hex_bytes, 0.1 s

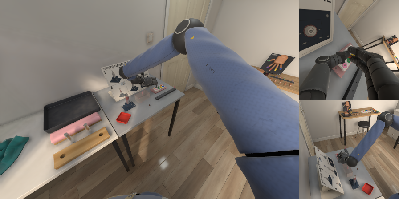R 42 514 824, 57 53 63, 78 -60 -19, 0, tips 0 -9 176, 15 5 176, -15 12 178. Base. Camera 597, 0 66 75, 100 0 0

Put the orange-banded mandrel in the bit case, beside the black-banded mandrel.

7F27E58177F3800803FFD800800800800800800800800800800800800
